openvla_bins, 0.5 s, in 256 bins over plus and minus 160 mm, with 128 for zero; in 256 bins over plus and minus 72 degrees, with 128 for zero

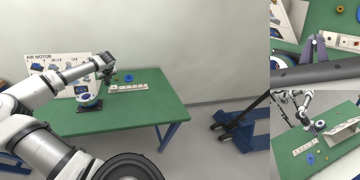R -197 -83 667, -29 26 92, 86 -35 37, 11. Camera 547, 0 -73 -69

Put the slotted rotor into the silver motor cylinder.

72 146 57 128 140 141 0
